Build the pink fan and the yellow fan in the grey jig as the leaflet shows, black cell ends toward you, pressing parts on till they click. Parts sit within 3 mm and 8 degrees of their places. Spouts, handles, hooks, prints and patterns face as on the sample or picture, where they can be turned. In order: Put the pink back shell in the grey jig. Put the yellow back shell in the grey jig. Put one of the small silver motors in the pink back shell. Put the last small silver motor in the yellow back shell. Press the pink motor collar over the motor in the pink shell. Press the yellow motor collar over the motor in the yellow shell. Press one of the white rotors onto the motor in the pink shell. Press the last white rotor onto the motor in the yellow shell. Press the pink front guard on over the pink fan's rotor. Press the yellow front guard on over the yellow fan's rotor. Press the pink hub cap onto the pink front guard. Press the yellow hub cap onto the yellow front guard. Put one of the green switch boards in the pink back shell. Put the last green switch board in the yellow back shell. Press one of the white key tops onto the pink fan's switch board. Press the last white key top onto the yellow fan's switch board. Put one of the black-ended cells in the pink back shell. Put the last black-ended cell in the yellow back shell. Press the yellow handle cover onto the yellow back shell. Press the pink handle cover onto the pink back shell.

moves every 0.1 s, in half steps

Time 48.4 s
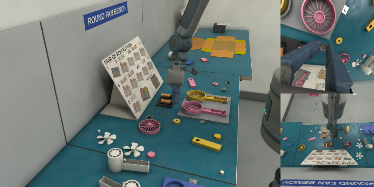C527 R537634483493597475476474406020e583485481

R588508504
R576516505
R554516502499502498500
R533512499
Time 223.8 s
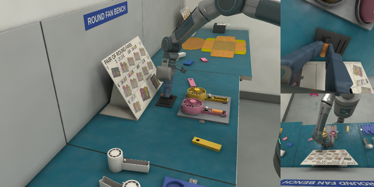C527 R530646518490596472467470411014e585526477

hold
hold
R501494497
R501488497
R507472495
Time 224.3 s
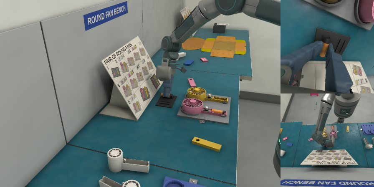C527 R530645518490596472467470411014e585525477

R517450494
R539438490
R566440482
R587452476
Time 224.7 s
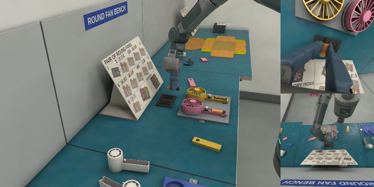C527 R540633515489596473467471410014e590511475

R597464475
R601478473
R603486473
R603492473
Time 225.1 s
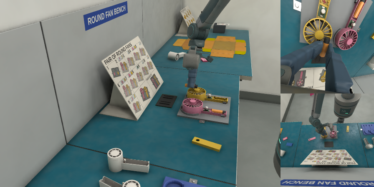C527 R558630511489596473467471410014e600497474

R603496473499500498500
R603504473
R604512474
R595522475
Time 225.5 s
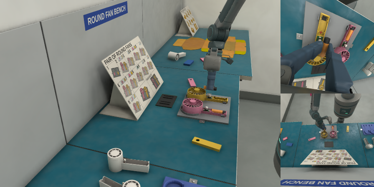C527 R582631506489595472466470411014e611490475

R582532478499500498500
R558534483
R531528491
R509514497
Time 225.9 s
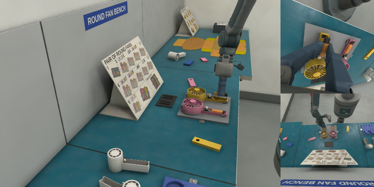C527 R592637503490595472466470411014e616491479

R501504497
hold
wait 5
R501498497
R502500499501502504500
